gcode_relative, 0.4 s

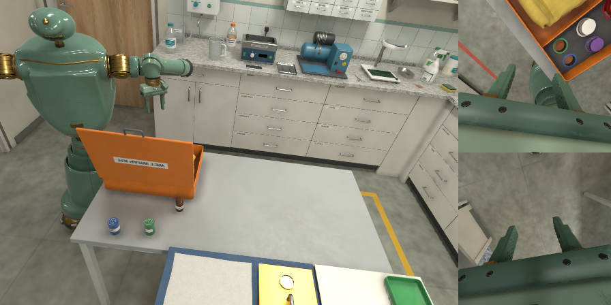R 332 -339 256, 1 0 -100, 35 94 1, 59. L 316 390 241, 8 3 -100, 34 -94 0, 61. Base. Camera 1528 345 941, -74 27 -62, 26 96 11

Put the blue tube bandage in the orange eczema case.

M100 (base) 62.2 -91.2 12.7
